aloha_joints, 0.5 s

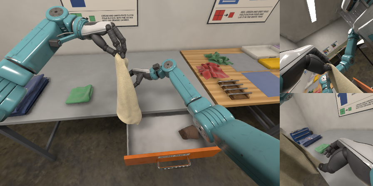R joints 55 5 -23 54 80 -70 1, 577 14 1008, -42 74 -53, 87 50 0, 34, tips 15 22 124, 21 71 125, 4 71 125. L joints 84 16 -52 54 137 -89 -63, 496 14 1219, -32 -60 -73, 21 71 -67, 0, tips 16 -40 124, 22 -50 125, 4 -43 124. Torso joints 351. Base. Head -6 46. Camera 134 -8 1408, 69 -7 -72, -10 -99 0
[1.467, 0.284, -0.907, 0.938, 2.397, -1.549, -1.106, 0.00, 0.016, -0.040, 0.124, 0.022, -0.050, 0.125, 0.004, -0.043, 0.124, 0.967, 0.084, -0.405, 0.938, 1.391, -1.225, 0.021, 0.36, 0.015, 0.022, 0.124, 0.021, 0.071, 0.125, 0.004, 0.071, 0.125, 0.351, 0.000, 0.000, 0.000, -0.101, 0.799]

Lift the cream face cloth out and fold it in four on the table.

[1.467, 0.283, -0.907, 0.936, 2.397, -1.550, -1.106, 0.00, 0.021, -0.078, 0.102, 0.017, -0.023, 0.111, 0.006, -0.033, 0.117, 0.944, 0.060, -0.423, 0.977, 1.365, -1.196, 0.058, 0.36, 0.015, 0.021, 0.124, 0.021, 0.071, 0.125, 0.004, 0.071, 0.125, 0.351, 0.000, 0.000, 0.000, -0.102, 0.801]
